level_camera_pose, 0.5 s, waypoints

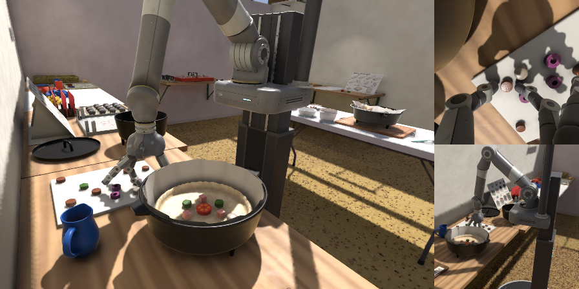R -205 404 700, -1 100 0, -100 -1 0, 33, tips 0 -29 176, 30 125 157, 0 27 178, -30 125 157. Base. Camera 439, 2 35 94, 100 -5 0
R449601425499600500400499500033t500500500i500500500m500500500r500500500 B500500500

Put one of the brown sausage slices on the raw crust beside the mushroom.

R449601425499600500400499500006t500508500m500489500r500499500
